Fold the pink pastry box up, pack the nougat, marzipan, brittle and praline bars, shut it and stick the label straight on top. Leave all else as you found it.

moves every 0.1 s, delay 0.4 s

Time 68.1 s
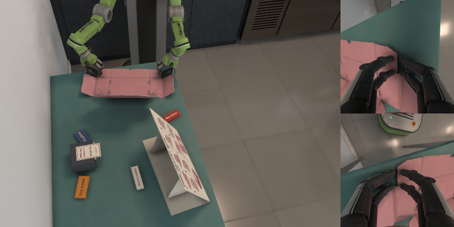C553 R405850588534594501594466502010t518488645i518515646m482514647r482487646e410797660 L502850590458591499591542502011t518512645i518485647m482486647r482513646e521799667

R504501502501501490500r500498501 L494502501t500506502r500502501
R507502502500500495500t500494502 L493502502500500502500
R508502502 L493502502500500502500r500502501
R507501502500500497500 L495502501500500503500
R505501502500500494500 L496501501500500505500t500504502
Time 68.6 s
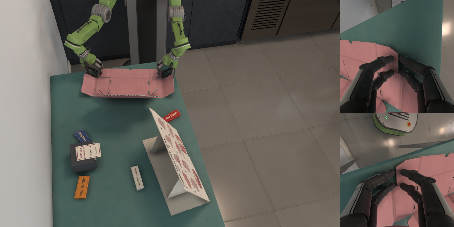C553 R406850588542591501591458502011t518487646i518515646m482514647r482486646e409796659 L501850590456590499590544502012t518513646i518485647m482486647r482514646e521799667

R504500502500500493500 L496500501500500507500r500499500
R505497502t500500501r500504499 L495497501r500497500
R506494502500500500500t500501501 L494495501500500500500t500500501r500496499
R508491502500500505500t500504500r500507498 L493491501500500494500t500498500r500493498
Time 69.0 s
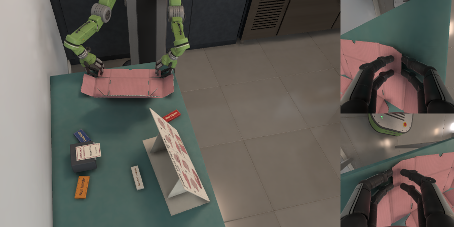C553 R408849588546589501589454502015t518483647i518515646m482514647r482483648e408795658 L499849590454589499589546502015t518516647i518485647m482486647r482517647e521799667

R510489502499500510500t500506499r500509497 L491488501500500489500t500495499r500491497
R513489502499500516500t500507498r500510497 L488488501500500484500t500493499r500489497
R516489502499500520500t500508498r500511497 L485489501501500480500t501492498r500488497
R518490502499500522500t500509498r500512497 L483490500502500478500t501491498r500487496
